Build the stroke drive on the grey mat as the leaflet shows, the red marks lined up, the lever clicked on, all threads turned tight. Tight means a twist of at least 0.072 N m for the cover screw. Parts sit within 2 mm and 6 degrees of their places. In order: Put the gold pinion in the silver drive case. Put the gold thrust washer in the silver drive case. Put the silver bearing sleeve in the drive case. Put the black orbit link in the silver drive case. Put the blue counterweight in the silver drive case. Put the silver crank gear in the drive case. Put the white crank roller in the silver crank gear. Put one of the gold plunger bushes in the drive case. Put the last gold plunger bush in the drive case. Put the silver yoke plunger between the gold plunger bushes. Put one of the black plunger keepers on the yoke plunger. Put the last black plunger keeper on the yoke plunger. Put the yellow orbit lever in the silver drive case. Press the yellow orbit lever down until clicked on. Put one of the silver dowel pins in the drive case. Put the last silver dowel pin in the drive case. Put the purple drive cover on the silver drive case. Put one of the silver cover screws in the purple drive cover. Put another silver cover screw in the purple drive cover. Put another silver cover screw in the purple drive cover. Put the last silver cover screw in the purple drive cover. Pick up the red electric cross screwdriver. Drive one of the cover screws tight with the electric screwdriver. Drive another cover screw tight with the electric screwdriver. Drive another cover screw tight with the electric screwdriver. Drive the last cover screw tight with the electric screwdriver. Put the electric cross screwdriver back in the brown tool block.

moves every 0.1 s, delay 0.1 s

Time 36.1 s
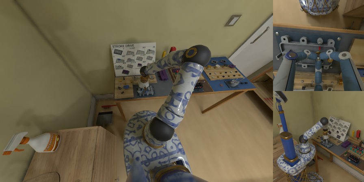C557 R510677369499600499405499532008t500488632i510506633m489506633e558558333 E486557

hold
Rt500501499i498499498m502499499
Rt500499500i499500500m501500500
Ri501500500m499500500
Rt500498500i502501500m498501500
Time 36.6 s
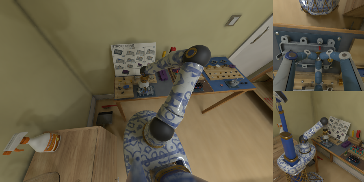C557 R510677369499600499405499532009t500488632i511506633m489506633e558558333 E486557

Rt500498500i502501500
Rt500497500i503502500m498502500
Rt500498500i502501500
hold
R499494499500501499500t500496500i504502500m496502500
